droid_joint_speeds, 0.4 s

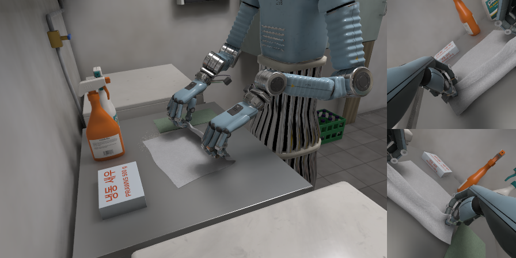R joints 23 12 -46 99 -8 -66 43, 490 62 49, 0 0 -100, 96 27 0, 0, tips 16 79 126, 26 94 127, 6 94 128, -11 91 123, -28 93 106. L joints -7 20 3 115 14 -58 9, 452 284 49, 0 0 -100, -100 -6 0, 0, tips 16 -77 127, 26 -92 127, 6 -94 127, -11 -91 122, -27 -93 106. Torso joints 475. Camera 708 889 479, -25 -84 -47, -94 33 -8

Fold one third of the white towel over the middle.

[0.10, 0.02, -0.07, -0.17, 0.02, 0.09, 0.13, 1.00, 0.000, 0.000, 0.000, 0.000, 0.000, 0.000, 0.000, 0.000, 0.000, 0.000, 0.000, 0.000, 0.000, 0.000, 0.000, 0.07, -0.01, -0.02, -0.16, 0.00, 0.10, -0.02, 1.00, 0.000, 0.000, 0.000, 0.000, 0.000, 0.000, 0.000, 0.000, 0.000, 0.000, 0.000, 0.000, 0.000, 0.000, 0.000, -0.001]
